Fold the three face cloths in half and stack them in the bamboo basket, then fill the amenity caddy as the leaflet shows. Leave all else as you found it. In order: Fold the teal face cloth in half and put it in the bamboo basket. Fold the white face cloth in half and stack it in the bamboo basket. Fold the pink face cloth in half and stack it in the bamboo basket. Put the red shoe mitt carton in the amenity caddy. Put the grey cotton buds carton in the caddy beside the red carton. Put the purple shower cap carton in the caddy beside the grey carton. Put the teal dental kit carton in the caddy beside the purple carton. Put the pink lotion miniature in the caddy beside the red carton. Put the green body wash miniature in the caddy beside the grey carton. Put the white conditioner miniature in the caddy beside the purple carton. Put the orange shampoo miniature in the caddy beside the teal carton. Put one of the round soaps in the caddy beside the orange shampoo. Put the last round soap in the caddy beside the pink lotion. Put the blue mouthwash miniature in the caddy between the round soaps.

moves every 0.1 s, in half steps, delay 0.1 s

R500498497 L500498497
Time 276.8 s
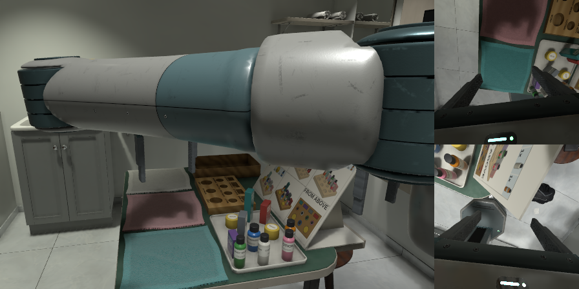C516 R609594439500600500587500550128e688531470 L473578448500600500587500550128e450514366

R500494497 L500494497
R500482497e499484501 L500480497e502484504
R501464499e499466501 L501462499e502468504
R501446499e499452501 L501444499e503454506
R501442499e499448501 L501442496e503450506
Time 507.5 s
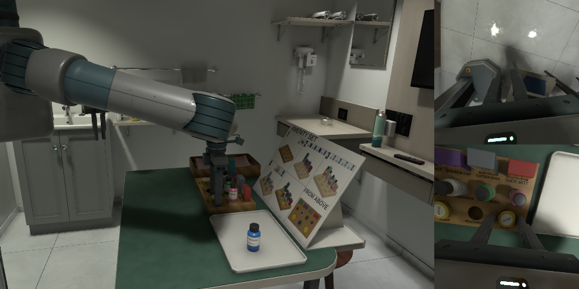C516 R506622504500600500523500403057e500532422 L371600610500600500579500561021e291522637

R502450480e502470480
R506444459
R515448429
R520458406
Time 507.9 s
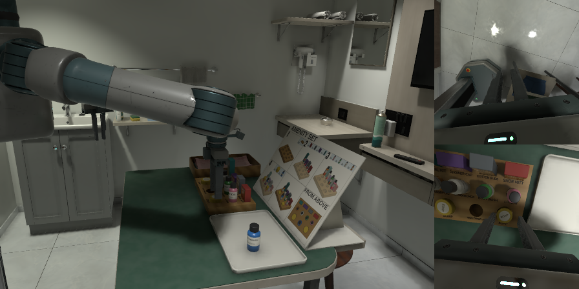C516 R507614500500600500523500403057e500527415 L371600610500600500579500561021e291522637

R529468393
R538476393
R547480395
R552482398e471478423
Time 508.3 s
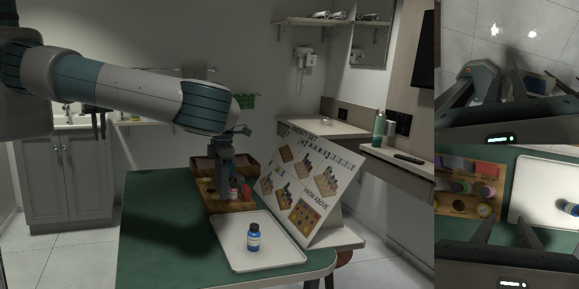C516 R512609483500600500523500403057e495523399 L370600609500600500579500561021e291522637

R555486398e471480432
R557488399e471480437
R554494397e468484437
R549496395e469488443
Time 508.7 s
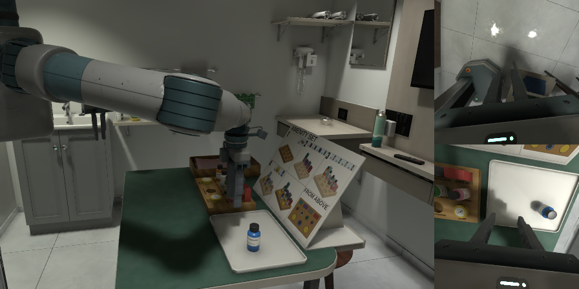C516 R522607465500600500523500403057e490520387 L371600610500600500579500561021e291522637

R545498394e467490444
R541502396e467488447
R530522413
R521544437
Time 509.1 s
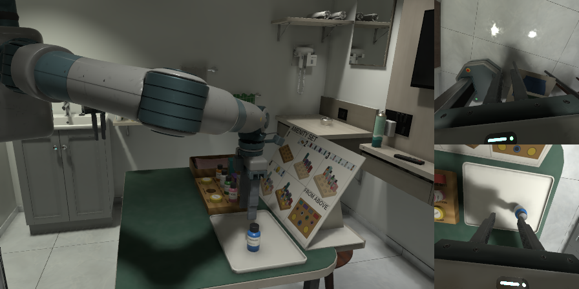C516 R530607447500600500523500403057e484518377 L371600609500600500579500561021e291522637

R510562466
R504568487
R500560497
R499544499
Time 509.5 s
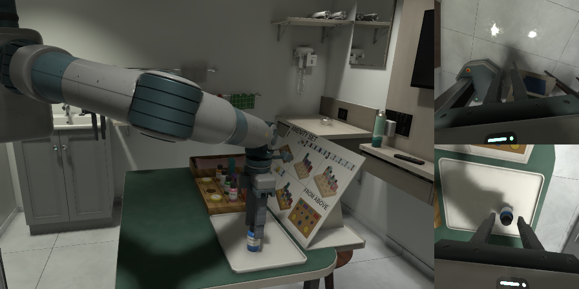C516 R532618441500600500523500403057e484521378 L371600609500600500579500561021e291522637

R499524499
hold
hold
R497498500
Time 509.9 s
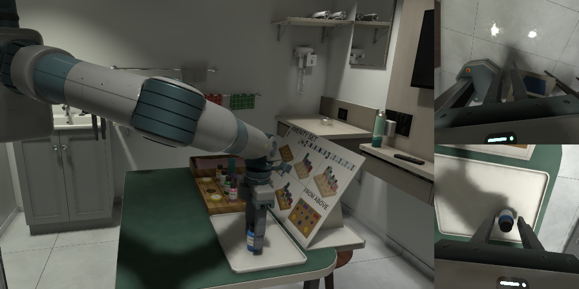C516 R532622441500600500523500403057e484522378 L371600609500600500579500561021e291522637

hold
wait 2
R499498499500500500496
hold
R499498499500500500496
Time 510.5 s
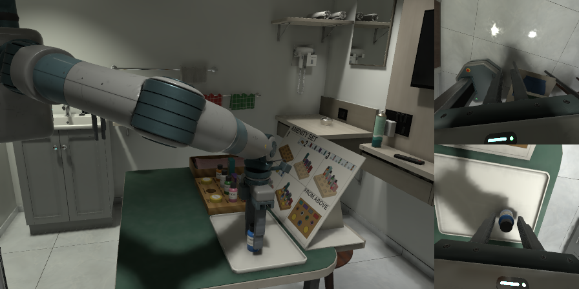C516 R532622441500600500523500403053e484522378 L371600609500600500579500561021e291522637

hold
R497498500500500500496
hold
R499498501500500500496
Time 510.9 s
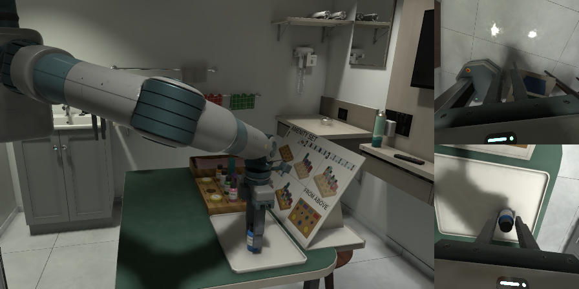C516 R532622441500600500523500403045e484522378 L371600609500600500579500561021e291522637

hold
R499498499500500500496
R499498499
R499498499500500500496
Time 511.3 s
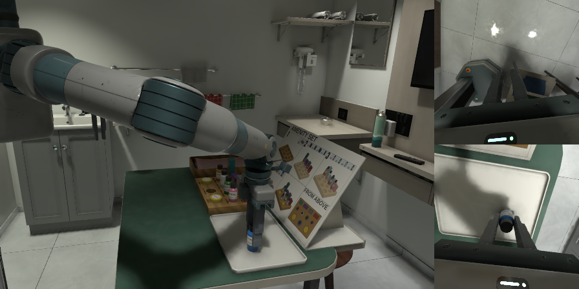C516 R532622441500600500523500403037e484522379 L371600609500600500579500561021e291522637

hold
R497498500500500500496
hold
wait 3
R499484499
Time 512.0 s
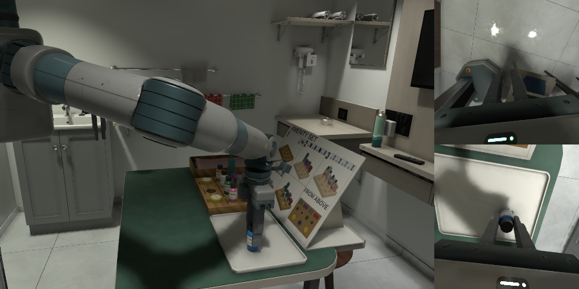C516 R532622441500600500523500403035e484522379 L371600609500600500579500561021e291522637

R497468500
R492450512
R482442527
R473448552
